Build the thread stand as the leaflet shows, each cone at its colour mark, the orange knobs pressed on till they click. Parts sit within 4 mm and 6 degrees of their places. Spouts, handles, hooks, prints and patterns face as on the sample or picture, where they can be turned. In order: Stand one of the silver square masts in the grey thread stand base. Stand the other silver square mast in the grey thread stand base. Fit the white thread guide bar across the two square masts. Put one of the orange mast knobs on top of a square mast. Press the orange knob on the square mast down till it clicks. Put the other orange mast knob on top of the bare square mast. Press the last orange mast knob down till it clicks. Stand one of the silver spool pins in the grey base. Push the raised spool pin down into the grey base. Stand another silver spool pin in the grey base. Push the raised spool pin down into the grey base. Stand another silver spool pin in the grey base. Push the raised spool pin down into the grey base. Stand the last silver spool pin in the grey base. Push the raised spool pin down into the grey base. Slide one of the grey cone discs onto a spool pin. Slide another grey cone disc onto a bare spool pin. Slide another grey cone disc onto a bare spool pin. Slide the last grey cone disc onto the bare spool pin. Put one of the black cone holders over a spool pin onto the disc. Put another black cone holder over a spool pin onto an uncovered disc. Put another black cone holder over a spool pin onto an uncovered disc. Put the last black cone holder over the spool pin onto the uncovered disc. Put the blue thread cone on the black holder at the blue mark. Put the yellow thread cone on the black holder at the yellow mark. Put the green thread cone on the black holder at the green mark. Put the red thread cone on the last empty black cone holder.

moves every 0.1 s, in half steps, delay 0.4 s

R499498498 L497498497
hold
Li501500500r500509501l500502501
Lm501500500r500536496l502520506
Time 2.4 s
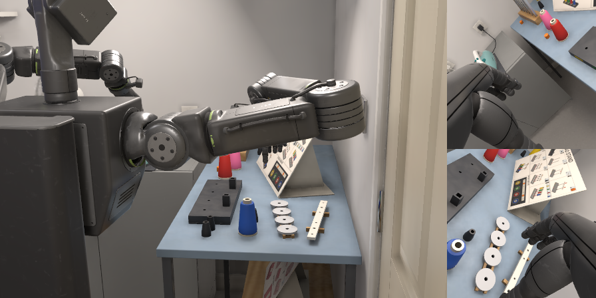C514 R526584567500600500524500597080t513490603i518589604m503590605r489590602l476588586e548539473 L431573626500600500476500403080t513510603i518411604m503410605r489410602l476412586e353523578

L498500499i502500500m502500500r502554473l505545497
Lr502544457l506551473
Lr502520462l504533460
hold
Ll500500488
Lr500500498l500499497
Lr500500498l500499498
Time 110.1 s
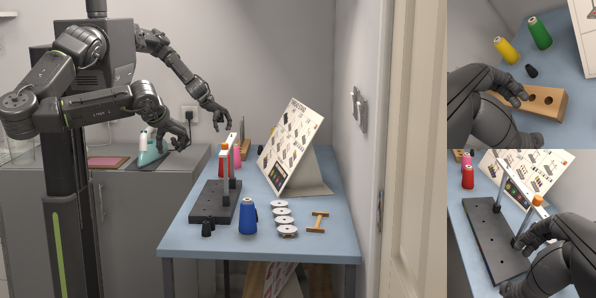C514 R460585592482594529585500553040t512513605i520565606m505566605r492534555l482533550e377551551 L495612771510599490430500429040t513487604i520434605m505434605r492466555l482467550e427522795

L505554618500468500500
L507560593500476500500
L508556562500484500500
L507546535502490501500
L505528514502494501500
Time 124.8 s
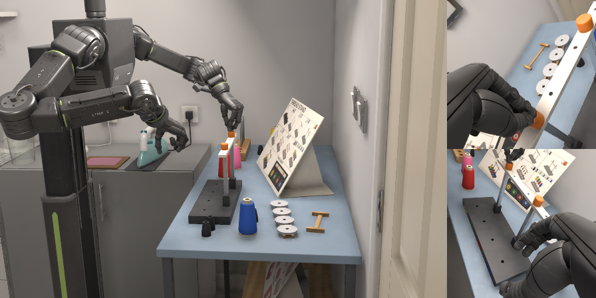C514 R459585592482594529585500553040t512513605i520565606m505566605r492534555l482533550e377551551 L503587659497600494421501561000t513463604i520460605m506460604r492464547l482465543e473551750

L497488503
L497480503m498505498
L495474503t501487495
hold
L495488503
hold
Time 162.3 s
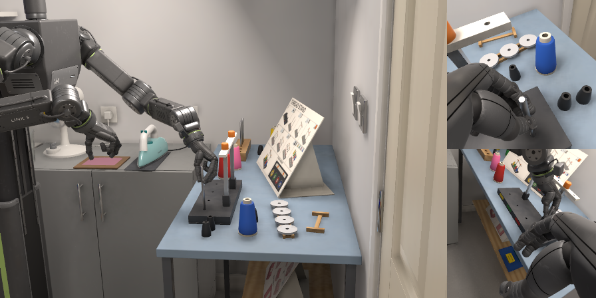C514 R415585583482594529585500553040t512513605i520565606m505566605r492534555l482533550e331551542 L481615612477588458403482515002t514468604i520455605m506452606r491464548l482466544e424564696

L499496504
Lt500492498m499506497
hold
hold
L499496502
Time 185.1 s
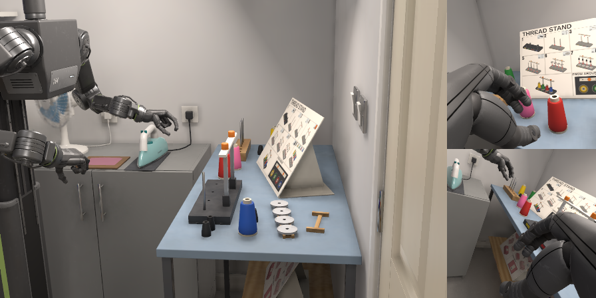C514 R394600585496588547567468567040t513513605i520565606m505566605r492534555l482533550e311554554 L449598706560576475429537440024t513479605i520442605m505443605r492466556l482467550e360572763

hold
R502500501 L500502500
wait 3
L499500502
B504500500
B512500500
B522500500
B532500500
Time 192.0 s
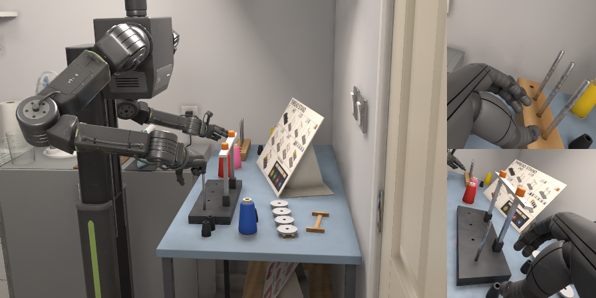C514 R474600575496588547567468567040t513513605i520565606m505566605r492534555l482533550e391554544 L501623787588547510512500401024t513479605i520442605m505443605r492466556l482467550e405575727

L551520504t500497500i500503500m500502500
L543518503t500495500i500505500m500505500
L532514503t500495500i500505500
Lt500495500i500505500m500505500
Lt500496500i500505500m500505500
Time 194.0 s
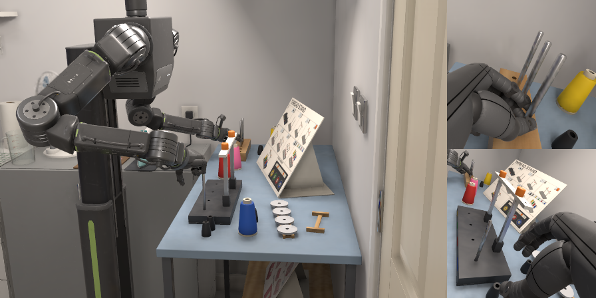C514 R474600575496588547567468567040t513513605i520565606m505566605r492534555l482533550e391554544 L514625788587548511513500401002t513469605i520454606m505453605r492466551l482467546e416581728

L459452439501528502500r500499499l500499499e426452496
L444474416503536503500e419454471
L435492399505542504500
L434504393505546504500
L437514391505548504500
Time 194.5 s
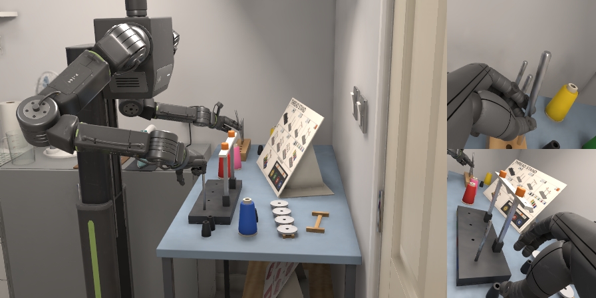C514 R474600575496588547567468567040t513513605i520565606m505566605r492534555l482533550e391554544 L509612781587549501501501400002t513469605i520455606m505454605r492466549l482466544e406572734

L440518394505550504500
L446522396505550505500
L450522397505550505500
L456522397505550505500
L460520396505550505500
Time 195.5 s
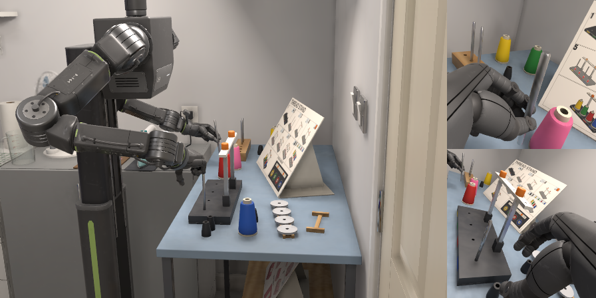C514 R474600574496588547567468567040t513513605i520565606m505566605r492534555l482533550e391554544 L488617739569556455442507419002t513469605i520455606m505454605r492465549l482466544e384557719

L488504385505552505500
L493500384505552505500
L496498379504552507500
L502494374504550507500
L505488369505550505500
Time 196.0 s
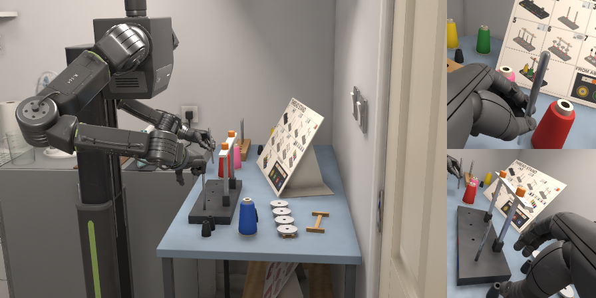C514 R474600574496588547567468567040t513513605i520565606m505566605r492534555l482533550e391554544 L483619716548560436418506444002t513469605i520455606m505454605r492465549l482466544e383553725

L506484365505550505500
L507478361505548505500e682522637
L507478361505546505500e705536608
L506478365505540505500i498506498r500499499l500499500e696550563
L508480367507536504500e670564516
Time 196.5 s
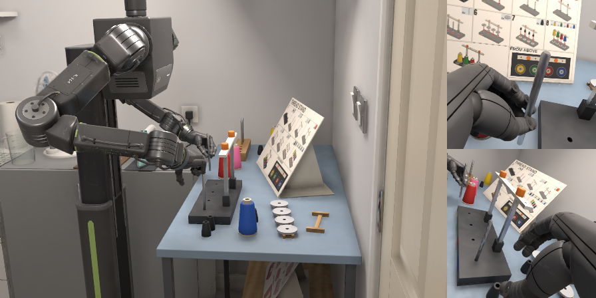C514 R474600574496588547567468567040t513513605i520565606m505566605r492534555l482533550e391554544 L483617689522564426403504475002t513469605i520455606m505454605r492465549l482466544e397552748

L508484367507534504500
L507488363505530504500
L506498367503524503500
L504512381502518501500
L503522405502512501500
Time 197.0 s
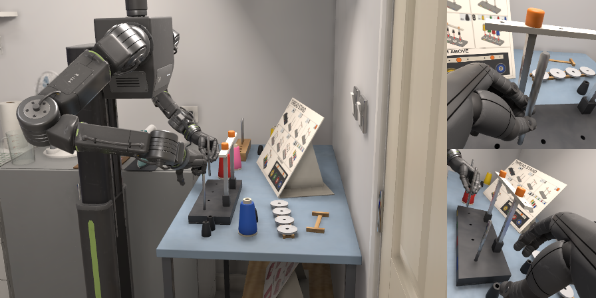C514 R474600575496588546567468567040t513513605i520565606m505566605r492534555l482533550e391554544 L484613660500566425400502502002t513469605i520455606m505454605r492464548l482465544e433564759

L504526435
L502520461
L501512482
hold
L500502500
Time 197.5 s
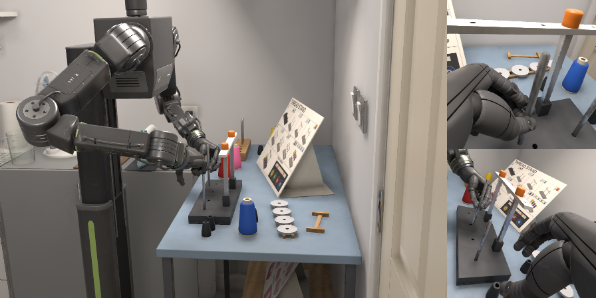C514 R474600574496588547567468567040t513513605i520565606m505566605r492534555l482533550e391554544 L485615637490567427401500513002t513469605i520455606m505454605r492464548l482465544e443579744

hold
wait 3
L499498504
hold
hold
hold
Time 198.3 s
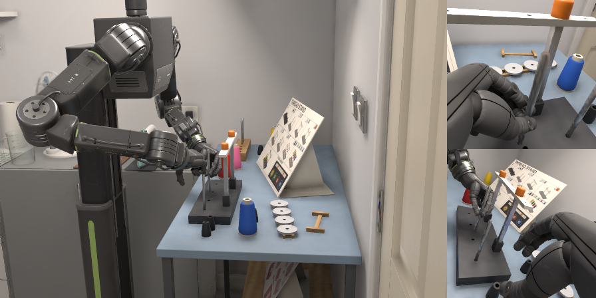C514 R474600574496588547567468567040t513513605i520565606m505566605r492534555l482533550e391554544 L485617635490568427401500514002t513469605i520455606m505454605r492464548l482465544e443581741

L500506500498500499500
L499512496
L498520491496500501500e498508491
L497526489494500500500e495510486
L497528489494500500500
L496522493
hold
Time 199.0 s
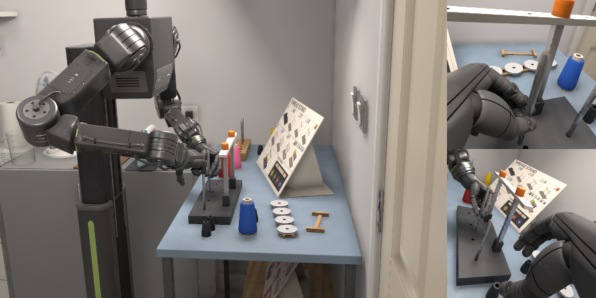C514 R474600574496588547567468567040t513513605i520565606m505566605r492534555l482533550e391554544 L485618634490567426401500514002t513469605i520455606m505454605r492464548l482465544e443581741

L500506500
hold
hold
L499500502
hold
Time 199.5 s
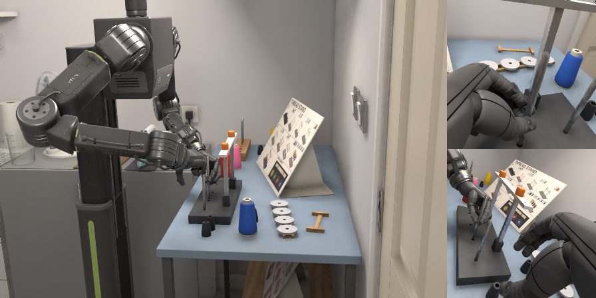C514 R474600574496588547567468567040t513513605i520565606m505566605r492534555l482533550e391554544 L484623632490565425401500514002t513469605i520455606m505454605r492464548l482465544e441582739

L499502502t500491497i499505498
L499504502
L499508502
L501510502
L501510502
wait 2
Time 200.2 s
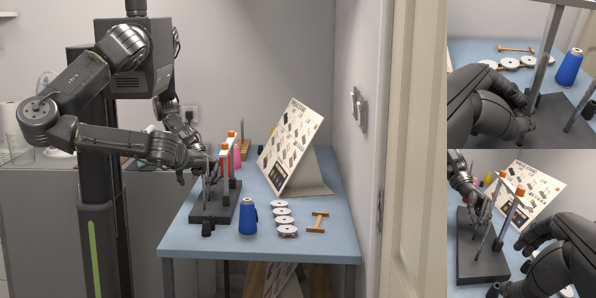C514 R474600574496588547567468567040t513513605i520565606m505566605r492534555l482533550e391554544 L484623632490565424401500514002t512469605i520455605m505454605r492464548l482465544e441582739

hold
hold
L499498502
L499496502
hold
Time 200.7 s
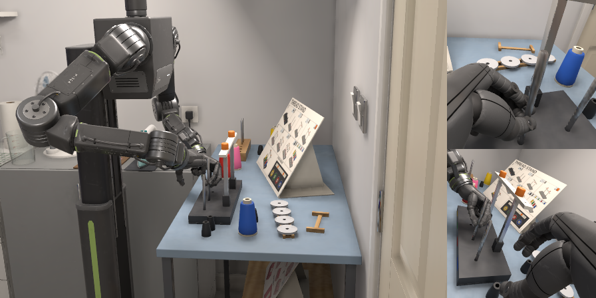C514 R474600574496588547567468567040t513513605i520565606m505566605r492534555l482533550e391554544 L484624632490565424401500514002t513469605i520455605m505454605r492464548l482465544e441583738

L499496502
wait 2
L500500500
L500502500498500499500t500493498i499504499m500503499
Lt500498500i500501500m500501500
Lt500501500i500499500m500499500
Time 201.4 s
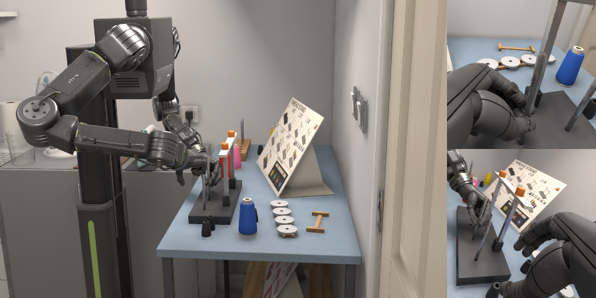C514 R474600574496588547567468567040t513513605i520565606m505566605r492534555l482533550e391554544 L484624632490565425401500514002t512469605i520455605m505454605r492464548l482465544e441583739

Lt500501500m500499500
L499498502t500502500i500498500m500498500
L499496510t500502500i500498500m500497500
L502490521t500505500i500493500m500494500r500500501l500500501
L505484541t500508500i500490500m500491500l501502502
L505476555502500499500r500503503l500501502
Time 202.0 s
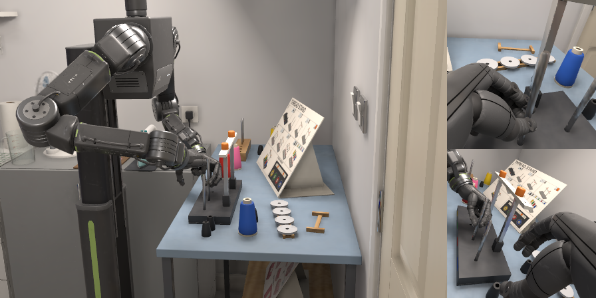C514 R474600574496588547567468567040t513513605i520565606m505566605r492534555l482533550e391554544 L484624632490564424401501514005t512471605i520453606m505452605r492464548l482465544e441583738

L503470565510500492500r500502505l501502503
L498466566519498484500
L484464552527496478500l501501502e478470535
L471464536532494476500r500500502
L464462519534494474500l500500501
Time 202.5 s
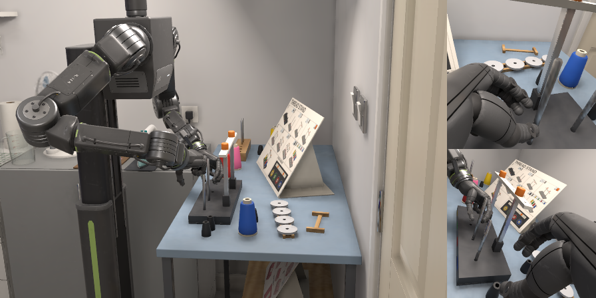C514 R474600574496588547567468567040t513513605i520565606m505566605r492534555l482533550e391554544 L485621639490565425401501514022t512479605i520443606m505443605r492466550l482466546e441578745

L463460506537494473500l500500501
L468458495537494473500l500500501
L477458487537494473500l500500501
L483458479535494472500
L489458472535494472500
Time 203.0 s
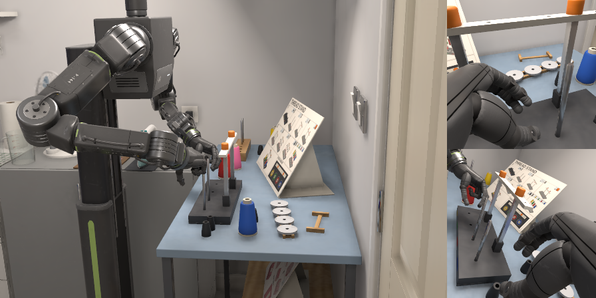C514 R474600574496588547567468567040t513513605i520565606m505566605r492534555l482533550e391554544 L481615648503579439402513513024t512479605i520443606m505442605r492467555l482468549e434574749

L497458464537492473500
L503462459537492473500
L507468452534494474500e452530395
L511476451532496476500e450518397
L512488458524496482500e453510414
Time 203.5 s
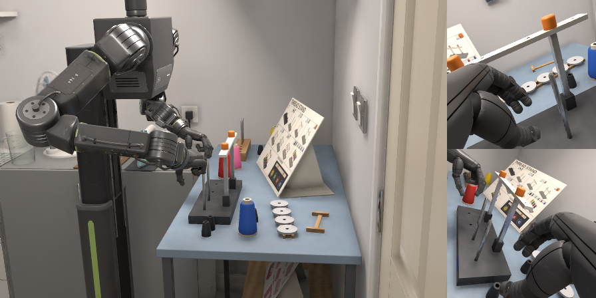C514 R474600574496588547567468567040t513513605i520565606m505566605r492534555l482533550e391554544 L478606645522590462405529514024t512480605i520443606m505442605r492467555l482468550e425580736

L510496470516496488500e468504437
L507500483508498494500e481500464
hold
hold
hold
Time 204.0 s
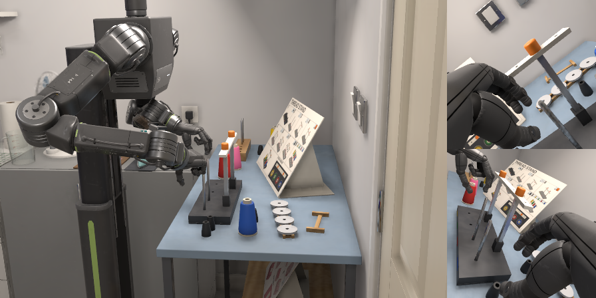C514 R474600574496588547567468567040t513513605i520565606m505566605r492534555l482533550e391554544 L480601636539591484411541518024t512480605i520443606m505442605r492467555l482468550e417585717

hold
L499504502500500500500
L499510502
L499514502502500499500
L501516502
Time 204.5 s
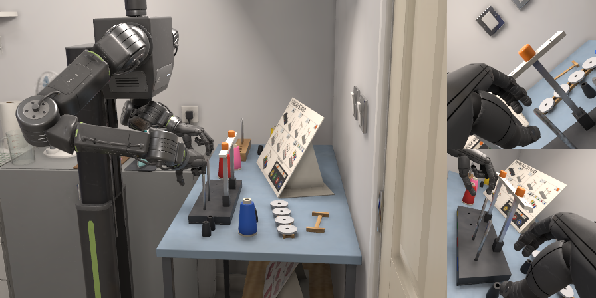C514 R474600574496588547567468567040t513513605i520565606m505566605r492534555l482533550e391554544 L480601634540590486411542519024t512480605i520443606m505442605r492467555l482468550e415584715

L499518502
L499520502
L498524501
L498528501i500501499
L498530501i499504499
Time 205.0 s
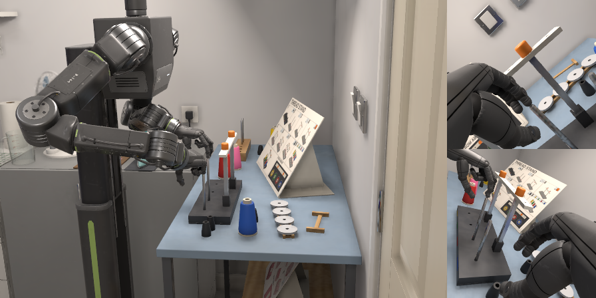C514 R474600574496588547567468567040t513513605i520565606m505566605r492534555l482533550e391554544 L480604634541590487412543519025t512480605i520442606m505442605r492467555l482468550e416585716

L498530501
L499528502i499507499
L499524502i499508499
L501518502i499509499
L501512502i499509499
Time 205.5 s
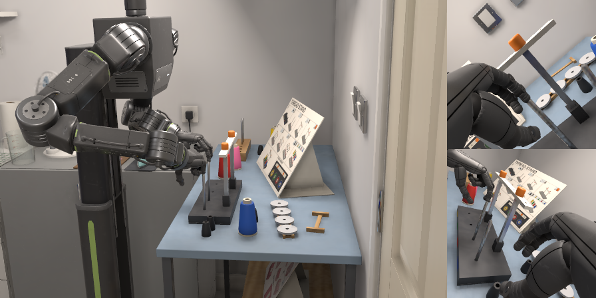C514 R474600574496588547567468567040t513513605i520565606m505566605r492534555l482533550e391554544 L480608634542590486412544519027t512480605i520437606m505442605r492467555l482468550e416584717

L501502502i499510499
L501492502i499511499
L501484502i499511498
L501478502
L501482502
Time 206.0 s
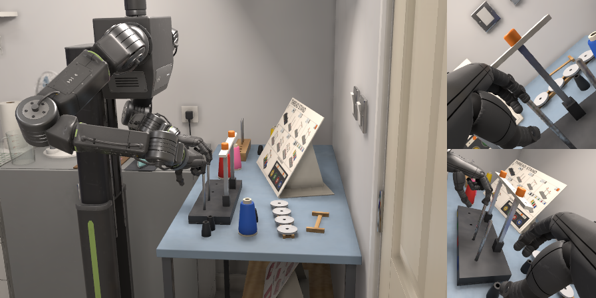C514 R474600574496588547567468567040t513513605i520565606m505566605r492534555l482533550e391554544 L479609634542590486412544519026t512480605i520440606m505442605r492467555l482468550e416584717

L499488502499500502500i500498501
Li500494502
hold
Li501496501
Li501498500
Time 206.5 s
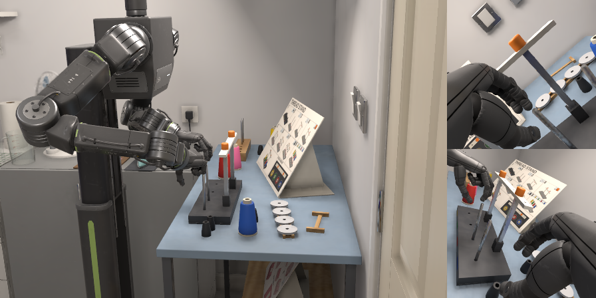C514 R474600574496588547567468567040t513513605i520565606m505566605r492534555l482533550e391554544 L480606634541590487412543519021t512480605i519449604m505442605r492467555l482468550e415584716

Le489498495
Le463486485
Le439474475
Le425464465
L501492502e438468468
L505482505e460478481
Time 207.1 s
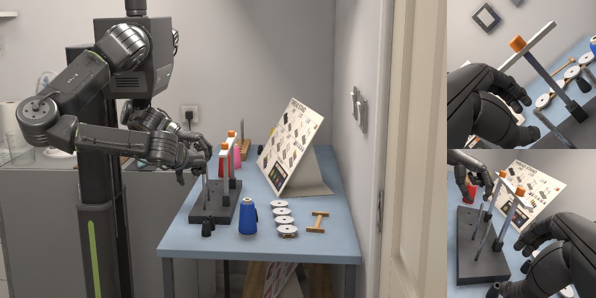C514 R474600574496588547567468567040t513513605i520565606m505566605r492534555l482533550e391554544 L480606634540591487411542519024t512479605i520443606m505442605r492467555l482468550e413584715

L511472520498500499500
L518470540498498499500
L526482570497496497500
L532500596495494496500
L538518616491492495500
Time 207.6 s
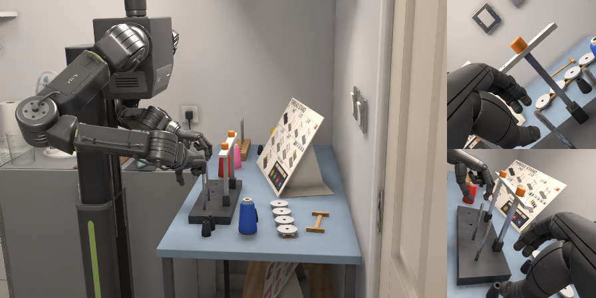C514 R474600574496588547567468567040t513513605i520565606m505566605r492534555l482533550e391554544 L480604634540591487411542519024t512479605i520442605m505442605r492467555l482468550e403578711

L542528628489488495500
L542532634486486492500e519460611
L541534636486484492500e517452604
L543530638482482491500e512446592
L542528640482478491500e507444579
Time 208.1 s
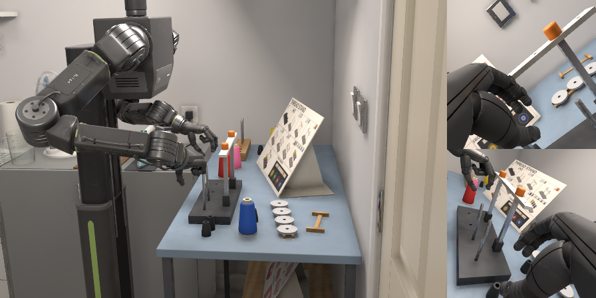C514 R474600574496588547567468567040t513513605i520565606m505566605r492534555l482533550e391554544 L486604653543589484412545513024t512479605i520442605m505442605r492467555l482468550e404575726

L542522640480476490500
L542518640478474488500
L542510640477474487500
L544502641475472487500e501456540
L544490641473470486500e504456538
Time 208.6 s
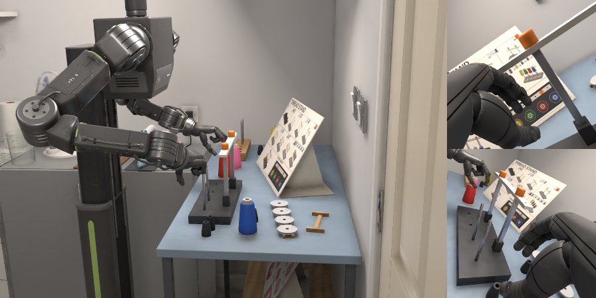C514 R474600574496588547567468567040t513513605i520565606m505566605r492534555l482533550e391554544 L494609678549584479413550498024t512479605i520442605m505442605r492467555l482468550e407564746

L544480641471470486500
L543470638471468486500
L542462634471466486500
L540454632469466483500e498472516
L541448630469466483500e490480506
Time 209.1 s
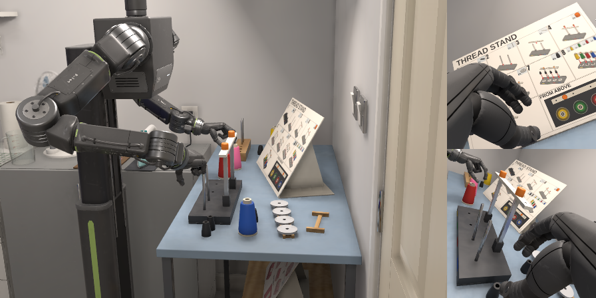C514 R474600574496588547567468567040t513513605i520565606m505566605r492534555l482533550e391554544 L504609706561575475421555473024t512479605i520442605m505442605r492467555l482468550e408554755

L540440627469464483500e474502480
L538436625467464483500e461526454
L534432624467464483500e460542441
L530430623467464483500e474546445
L526428623467464485500e488540459
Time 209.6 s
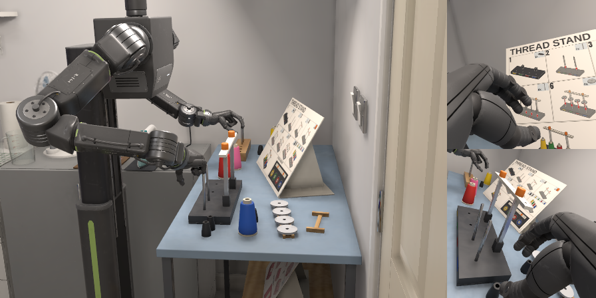C514 R474600575496588547567468567040t513513605i520565606m505566605r492534555l482533550e391554544 L513600733573563474435553446024t512479605i520442605m505442605r492467555l482468550e406549757

L524428623467464485500e502532478
L520430624467464483500e511524491
L512434628467464483500e515520498
L497452624469466485500e513522491
L480474617473470486500e508528479
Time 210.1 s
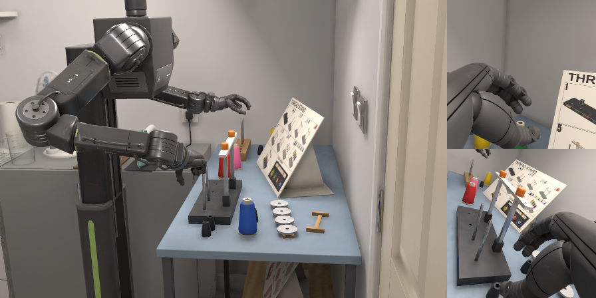C514 R474600574496588547567468567040t513513605i520565606m505566605r492534555l482533550e391554544 L520586758585549480456544421024t512479605i520442605m505442605r492467555l482468550e402556749

L459510603475470487500e500546454
L441546587475470487500e496560432
L428580565473472486500
L425602548475472487500
L427618530474474489500
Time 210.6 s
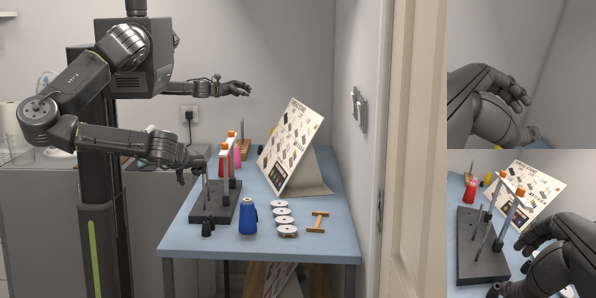C514 R474600575496588547567468567040t513513605i520565606m505566605r492534555l482533550e391554544 L521575783593536491479528406024t512479605i520442605m505442605r492467555l482468550e404560747

L435628517476474489500
L454624508479478492500
L476614504481482493500
L496588501487486494500
L508564500490490497500
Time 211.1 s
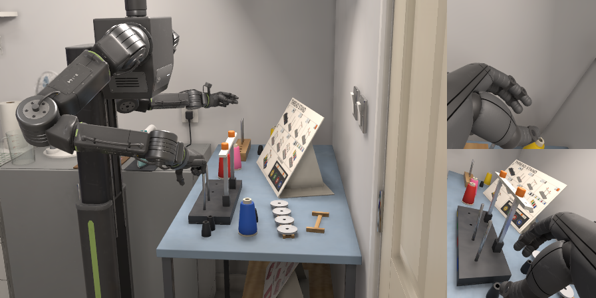C514 R474600575496588546567468567040t513513605i520565606m505566605r492534555l482533550e391554544 L507592795596527503500512401024t512479605i520442605m505442605r492467555l482468550e405575727

L510538501494494498500
hold
hold
hold
hold
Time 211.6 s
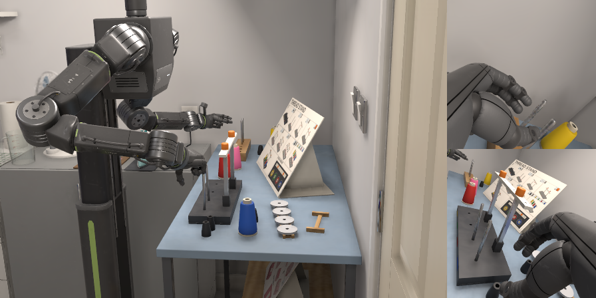C514 R474600574496588547567468567040t513513605i520565606m505566605r492534555l482533550e391554544 L503611796597523511511501401024t512479605i520442605m505442605r492467555l482468550e416585715

L506502502
L514506502499500502500
L528514504
L540518507
L546520506499500502500
L546520506t500495500i500504500m501503500
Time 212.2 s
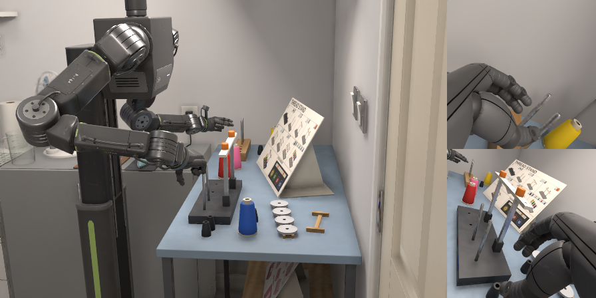C514 R474600574496588547567468567040t513513605i520565606m505566605r492534555l482533550e391554544 L504612797597523512512500401024t512479605i520442605m505442605r492467555l482468550e417585715

L538518504t500493500i500506500m501505500
L530512504t500493500m500505500
L518506503t500493500i500506500m500506500
Lt500494500i500506500m500506500
Lt500494500i500506500m500506500
